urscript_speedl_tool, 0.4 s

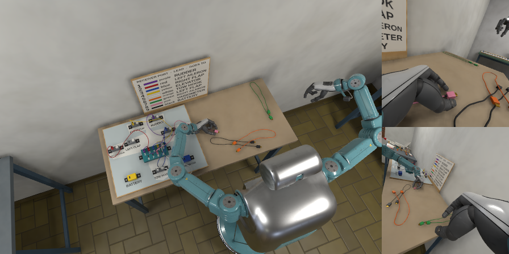R 617 1114 697, -28 95 -14, -85 -18 50, 14, tips 15 26 124, 16 67 125, 6 43 74. L 121 1345 615, 77 57 -28, -34 0 -94, 15, tips 17 -26 125, 16 -67 125, 6 -43 74. Base. Camera 1356, -2 90 43, 100 2 0

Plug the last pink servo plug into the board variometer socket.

speedl(in_tool([0.000, 0.000, 0.000, 0.00, 0.00, 0.00]), a=5) # right
rq_move(217) # right
set_thumb([0.000, 0.000, 0.000]) # right
set_index([0.000, 0.000, 0.000]) # right
set_middle([0.000, 0.000, 0.000]) # right
speedl(in_tool([-0.001, 0.001, 0.001, 0.00, 0.00, 0.00]), a=5) # left
rq_move(234) # left
set_thumb([0.001, -0.012, 0.002]) # left
set_index([0.001, 0.014, 0.002]) # left
set_middle([0.000, 0.000, 0.000]) # left
set_base([0.000, 0.000, 0.000])
